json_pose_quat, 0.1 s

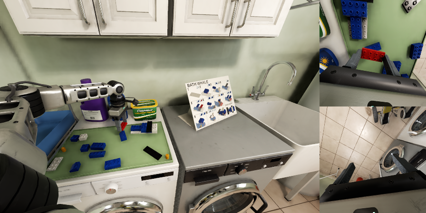R 279 -292 1087, 0 0 -100, 0 100 0, 110. L 403 514 945, 0 0 -100, -88 -48 0, 63. Base. Head 36 29. Camera 114 54 1332, 71 52 -48, 59 -81 0
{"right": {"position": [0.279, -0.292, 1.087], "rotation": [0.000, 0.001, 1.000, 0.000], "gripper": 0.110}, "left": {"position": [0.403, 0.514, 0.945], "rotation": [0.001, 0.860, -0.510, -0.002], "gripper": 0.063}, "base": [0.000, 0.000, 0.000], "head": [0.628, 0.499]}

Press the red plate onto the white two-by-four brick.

{"left": {"position": [0.448, 0.483, 0.945], "rotation": [0.001, 0.871, -0.491, -0.002], "gripper": 0.053}, "head": [0.627, 0.499]}
